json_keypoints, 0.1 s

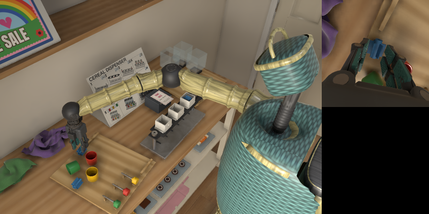R 844 216 67, 0 -1 -100, -96 -27 0, 38. Base. Camera -26 795 1229, 42 -61 -67, -81 -59 3
{"arm": {"points": [844.7, 216.9, 187.3, 872.4, 223.7, 67.1, 816.4, 207.8, 67.4]}, "base": [0.0, 0.0, 0.000]}

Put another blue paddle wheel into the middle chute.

{"arm": {"points": [843.1, 216.3, 179.2, 871.3, 223.2, 59.1, 815.2, 207.3, 59.2]}}
